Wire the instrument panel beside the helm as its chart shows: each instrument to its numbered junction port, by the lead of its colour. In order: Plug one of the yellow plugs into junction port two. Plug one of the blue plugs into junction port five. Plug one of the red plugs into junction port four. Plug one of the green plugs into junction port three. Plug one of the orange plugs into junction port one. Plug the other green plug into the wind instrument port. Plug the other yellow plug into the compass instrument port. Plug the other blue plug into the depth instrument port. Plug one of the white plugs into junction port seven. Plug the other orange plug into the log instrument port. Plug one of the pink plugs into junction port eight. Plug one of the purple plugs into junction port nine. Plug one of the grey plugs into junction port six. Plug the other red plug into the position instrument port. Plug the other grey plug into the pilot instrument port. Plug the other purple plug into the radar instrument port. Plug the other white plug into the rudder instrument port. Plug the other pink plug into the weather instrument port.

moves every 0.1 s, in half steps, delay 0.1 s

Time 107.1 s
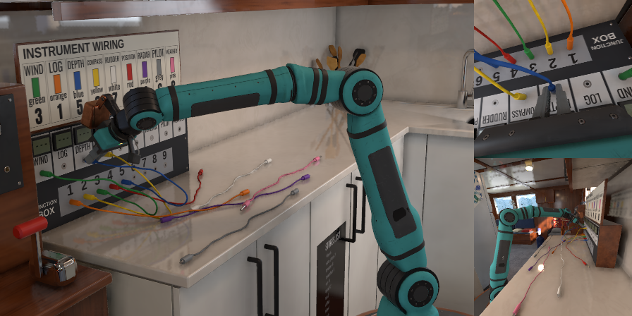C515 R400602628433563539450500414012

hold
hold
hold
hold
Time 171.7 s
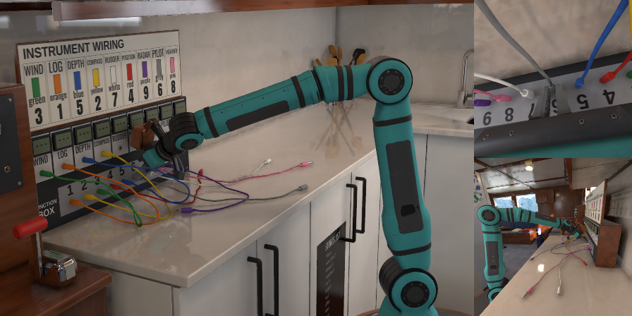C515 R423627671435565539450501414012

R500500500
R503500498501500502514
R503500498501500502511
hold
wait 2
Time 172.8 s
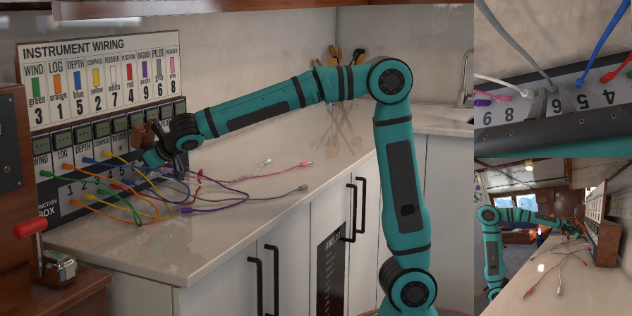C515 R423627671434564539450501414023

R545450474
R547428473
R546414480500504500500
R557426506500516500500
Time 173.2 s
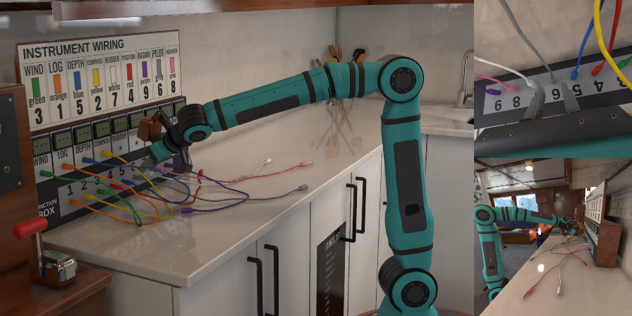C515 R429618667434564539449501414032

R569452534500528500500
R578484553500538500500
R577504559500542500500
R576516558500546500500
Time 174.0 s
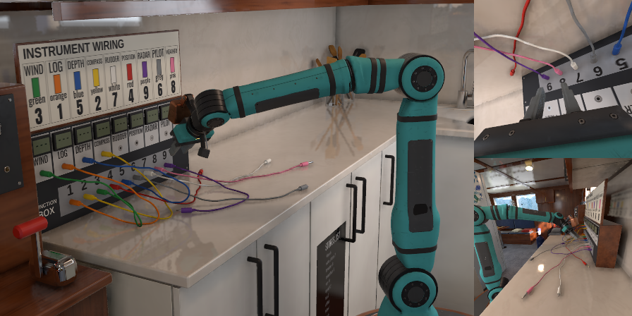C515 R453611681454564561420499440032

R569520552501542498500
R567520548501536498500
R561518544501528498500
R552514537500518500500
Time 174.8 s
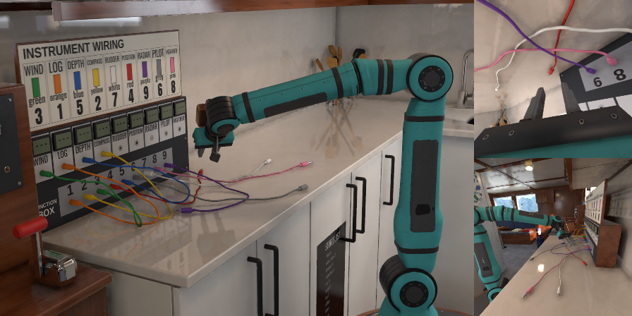C515 R472617696476564573405499469032

hold
R498504506
R494512519
R490522537
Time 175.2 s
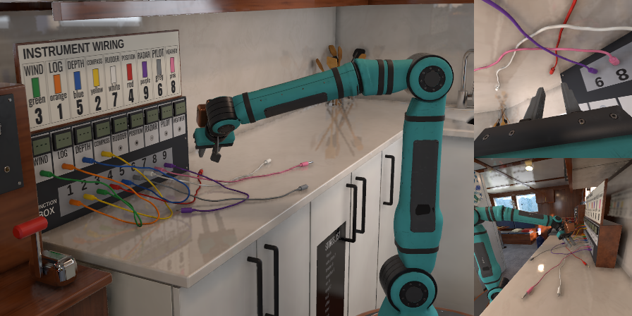C515 R472617697476564573405499469032

R486532550
R482540563
R479546573
R479550577
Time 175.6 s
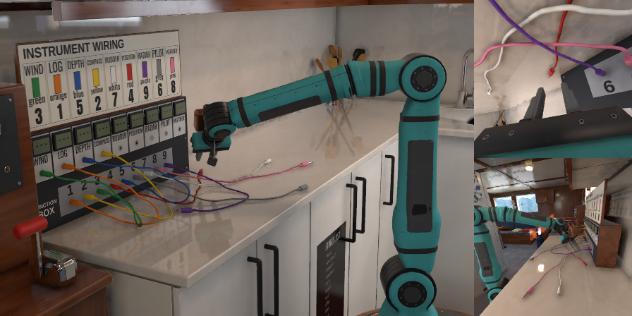C515 R469623707476564573405500469032

R481554572503500499500
R486554556
R490552539
R495542522
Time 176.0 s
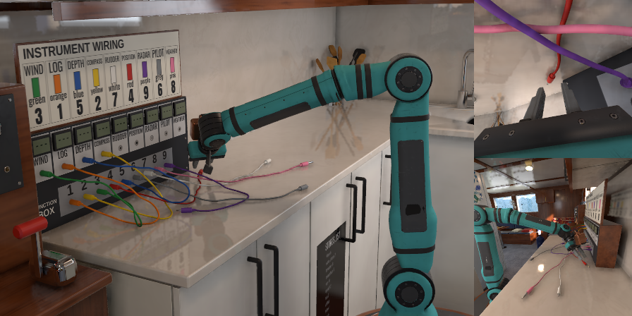C515 R465633719477564573405501469032

R499530510
R499516504
hold
hold
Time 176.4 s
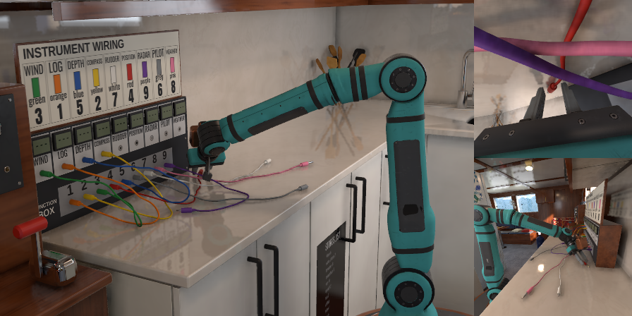C515 R464638721477564573405501469032

R503500499500500500468
hold
hold
hold
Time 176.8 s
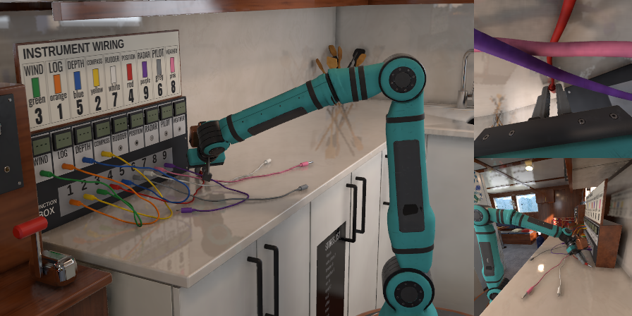C515 R464638721477564573405501469013

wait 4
R503498499
hold
hold
R504484495
R503468490
R502444482
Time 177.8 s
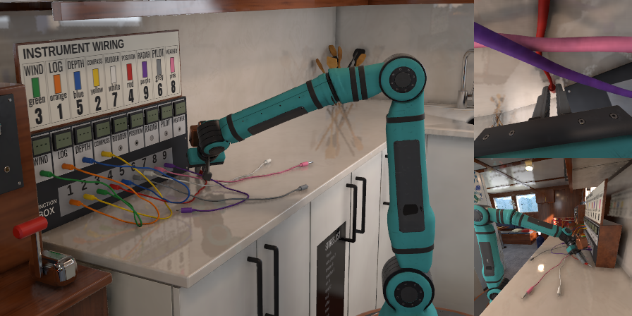C515 R464636721477564573405501469013

R499430470
R489418448500496500500
R480416426500492500500
R470422410499478502500
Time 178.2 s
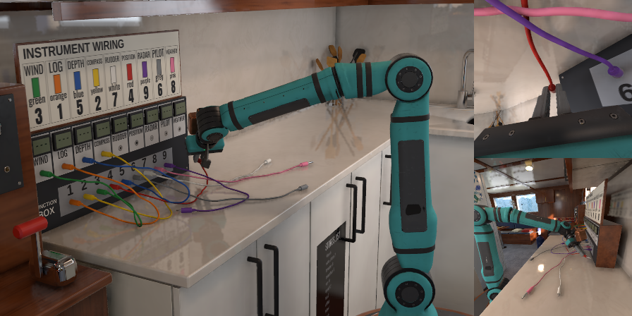C515 R463624715476564573405501468013

R466432402499466502500
R466442397499456502500
R465446397500452500500
R463448397499452502500
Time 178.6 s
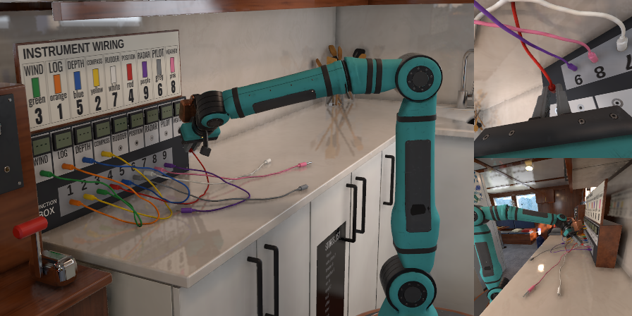C515 R457612699462564567413500451013

R463450397499452502500
R465450395499452502500
R464450397497450500500
R457454398497454500500
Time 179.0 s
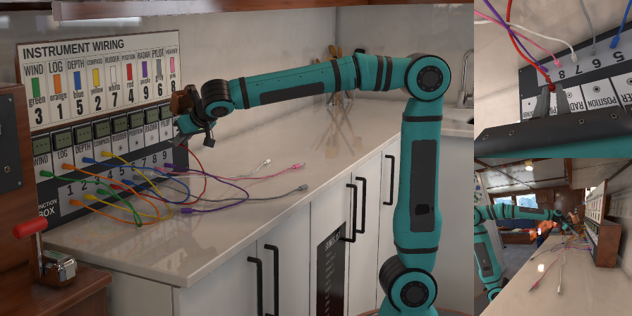C515 R451604681445564554430500428013

R447464408499460501500
R439490441500472500500
R436514481500484500500
R447524510
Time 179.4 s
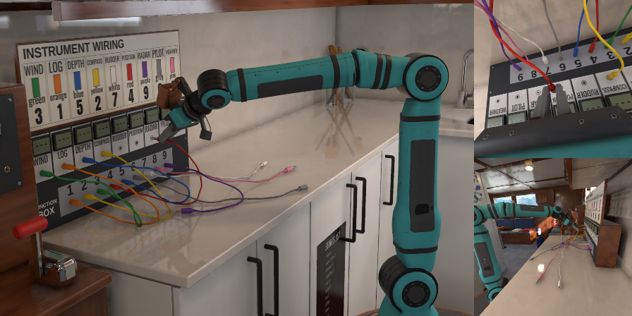C515 R441598667435564540448500415013

R461520517
R481510511
hold
hold
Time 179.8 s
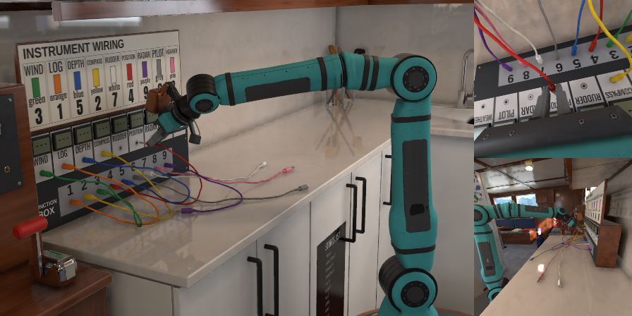C515 R434602670434565539449500414013

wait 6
R501500497
R496502498498500497500
R493502500497500495500
R492502502
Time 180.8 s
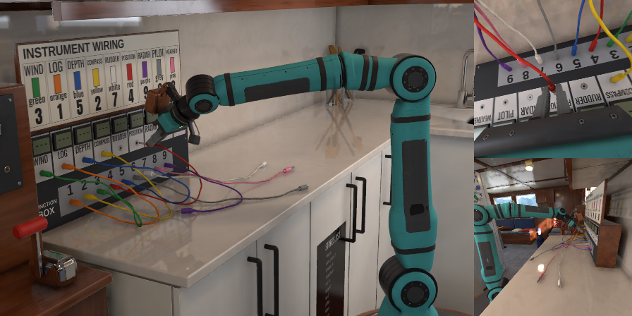C515 R434602670434565539449500414013

R493500504
R493500504
R491500505
R490500503
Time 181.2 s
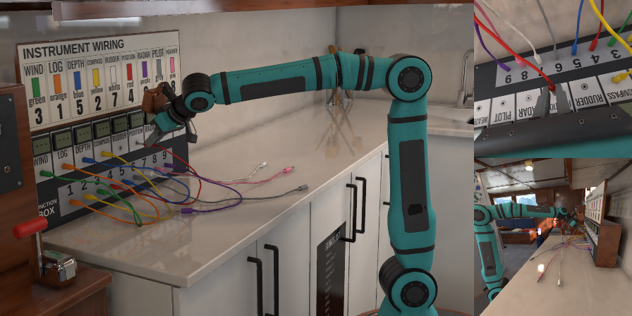C515 R432602671436567538449500414013

R489500504
R489502504
R489502504
R491500505
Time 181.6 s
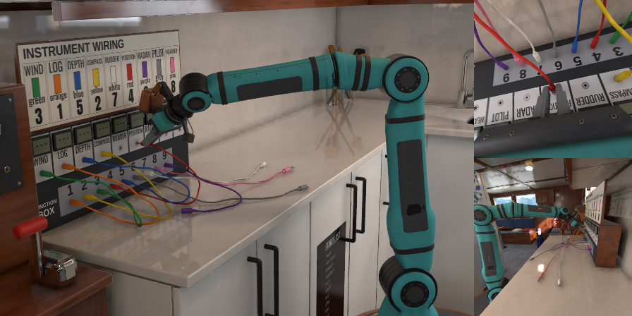C515 R430602672436566538449500414013

R490502506
R490500503
R490500503
R489500504
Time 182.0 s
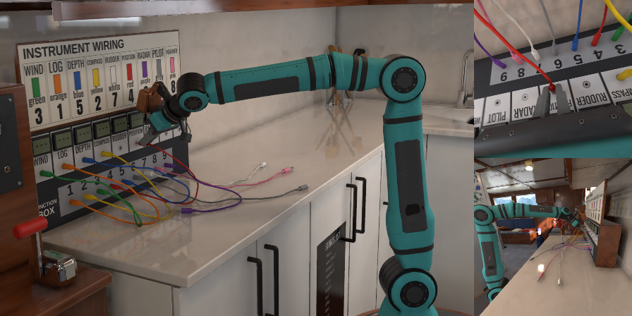C515 R428602673436567538449500414013

R485502506
R484502507
R485502506
hold
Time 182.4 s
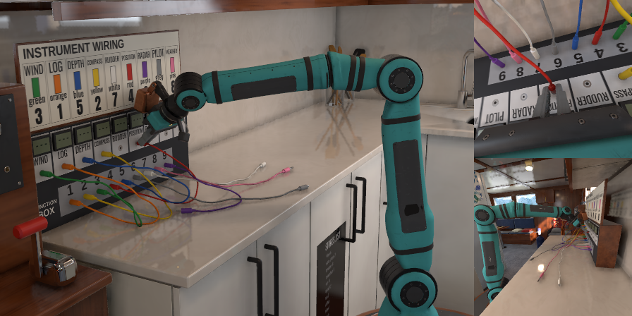C515 R427602674436567538449500414013

hold
hold
R501500497
R502500496501500502515
R504500495501500502510
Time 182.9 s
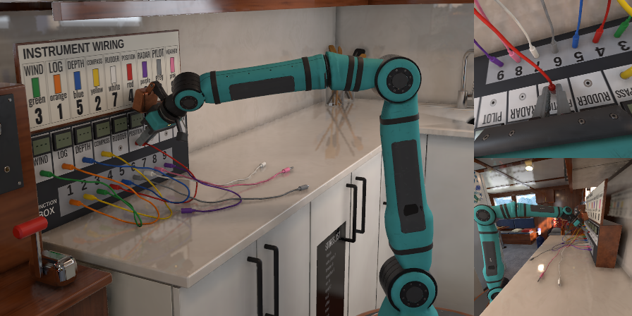C515 R426602675436567538449500414013

hold
hold
hold
R503500498
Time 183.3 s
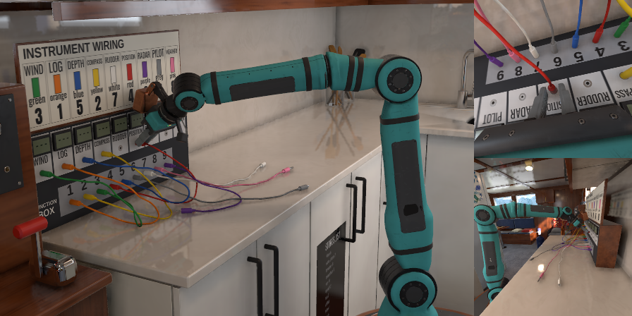C515 R426602675436566538449500414023

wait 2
R512490493
R524480486500500500504
R544466476
R561460469500502500500
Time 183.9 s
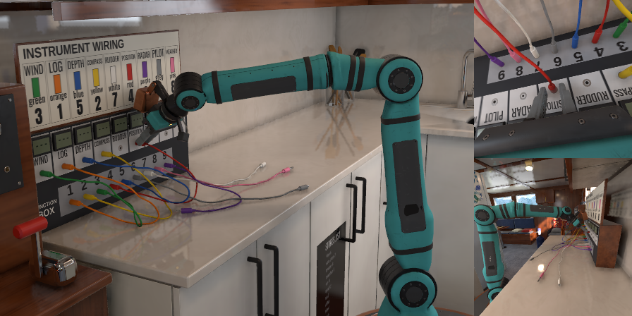C515 R427601674436566538449500414027

R583464463500508500500
R600478461500518500500
R612498461500528500500
R617514467500538500500
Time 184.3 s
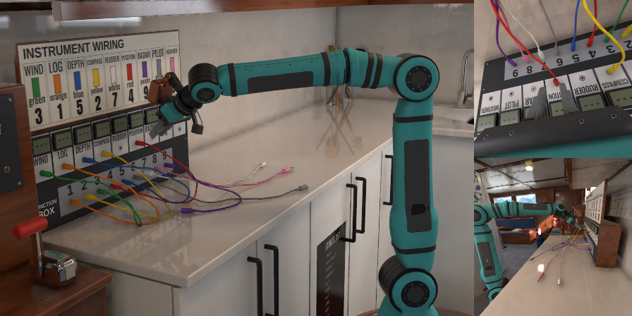C515 R440595668437566541445500416027

R615526469500544500500
R614530469500548500500
R613530469501548499500
R612530468501548499500
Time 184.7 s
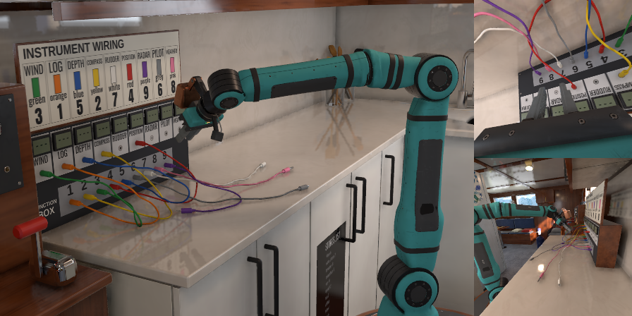C515 R460598663448566555427499432027

R613530468501548498500
R613530467500548497500
R613530467499548497500
R613530467501548498500
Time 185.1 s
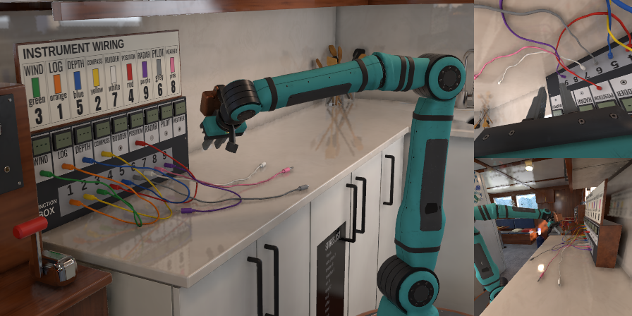C515 R479603659465565567411499455027

R613530467501548498500
R615530467501548498500
R614530466501548498500
R615530465501548496500
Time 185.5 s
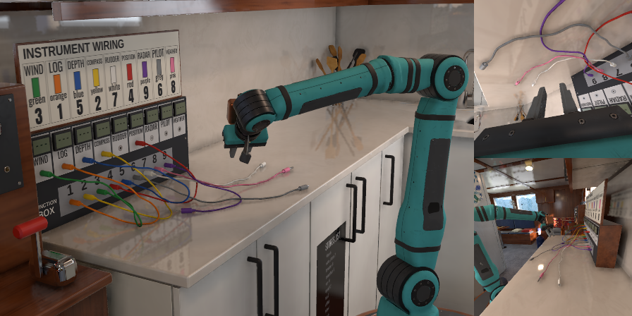C515 R498608654485565575402499482027

R615530465500546496500
R614530465500540498500
R605528468500530498500
R592526471500520498500
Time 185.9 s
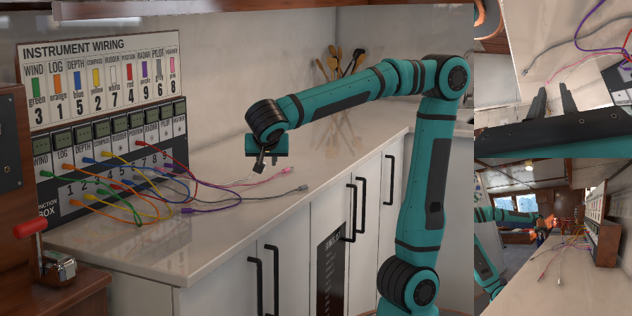C515 R518613648505564576400499508027

R570520475500512498500
R550514483
R528510487
R515506491
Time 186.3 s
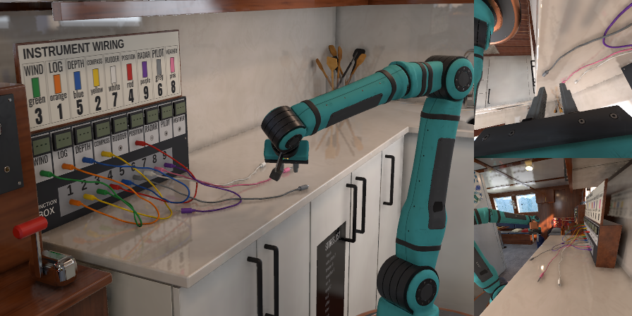C515 R531616645512564576401499517027

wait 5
R503502493
hold
hold
R507508507500502500500
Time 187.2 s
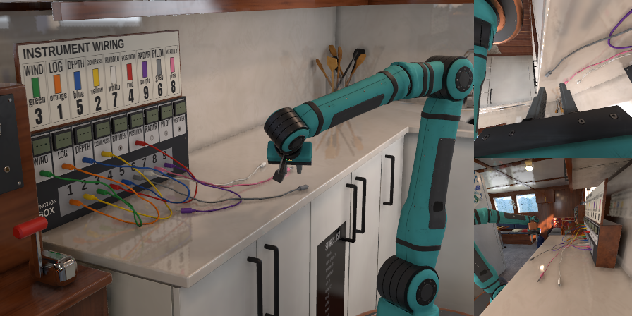C515 R532617644513564575402500517027

R512514520500506500500
R516522536500514500500
R521526545500524500500
R523530552500532500500
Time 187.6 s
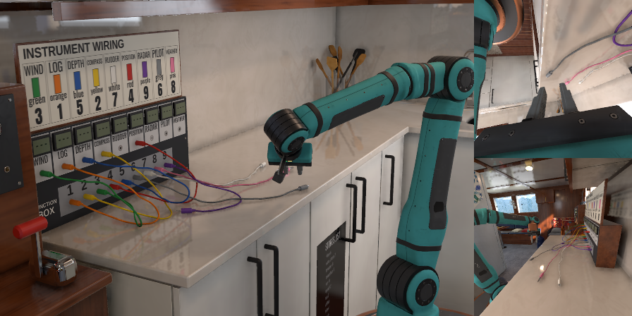C515 R534618648516564575402500521027

R525532558500538500500
R526534563500542500500
R526538565499546498500
R526538563500544500500
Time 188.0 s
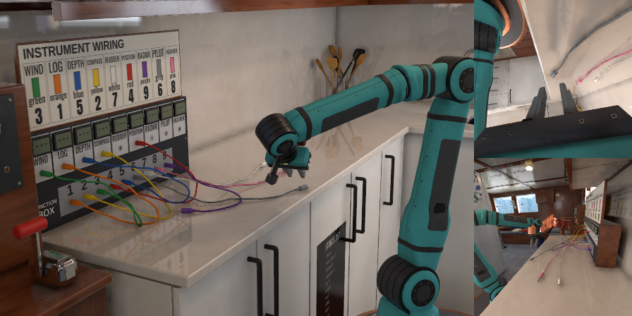C515 R537624659531565570409500541027

R524540557502542499500
R524544549502532499500
R520550538502522499500
R514546524
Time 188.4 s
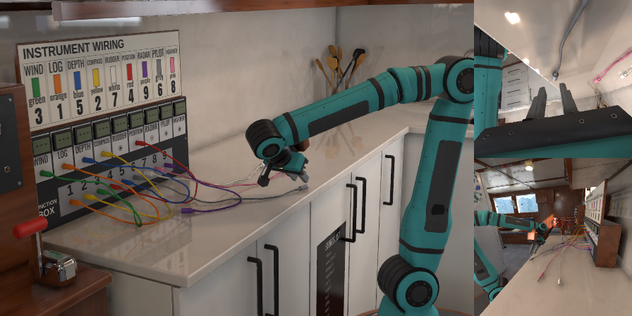C515 R541631670548564559422501563027

R509536513501504502500
R505522503
hold
hold
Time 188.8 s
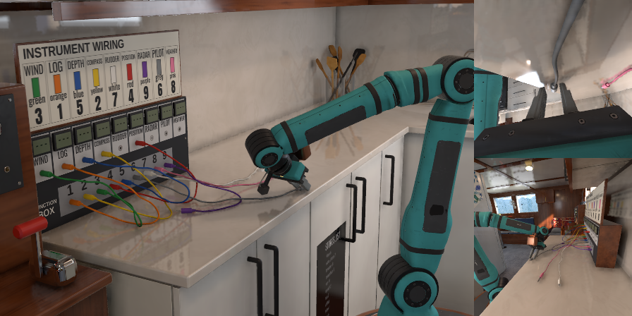C515 R543638674551564557425501567027

R502502496500500500473
hold
hold
hold
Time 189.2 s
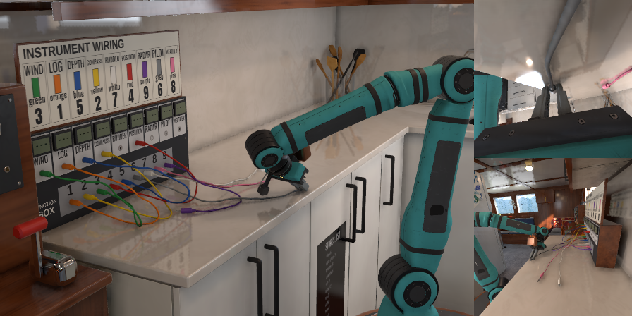C515 R543638674551564557425500567013

hold
hold
R499488496
R495472494
R482452495500498500500
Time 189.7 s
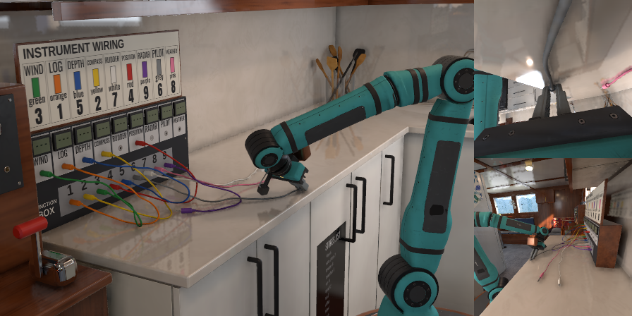C515 R543637673551564557425501567012

R466440498500494500500
R444436507500484500500
R427438516500472500500
R423450520501462502500
